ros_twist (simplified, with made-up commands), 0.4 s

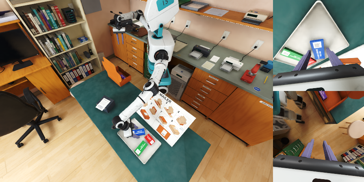R 439 -270 261, 0 0 -100, 100 0 0, 40. L 268 695 21, -45 -7 -89, 14 -99 0, 68. Base. Camera 259 1022 920, 1 -64 -77, -100 1 -2

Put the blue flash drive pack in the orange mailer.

right_twist: {linear: {x: 0.000, y: 0.000, z: 0.000}, angular: {x: 0.00, y: 0.00, z: 0.00}}
right_gripper: {position: 0.040}
left_twist: {linear: {x: 0.000, y: 0.000, z: 0.000}, angular: {x: 0.00, y: 0.00, z: 0.00}}
left_gripper: {position: 0.043}
cmd_vel: {linear: {x: 0.000, y: 0.000}, angular: {z: 0.000}}
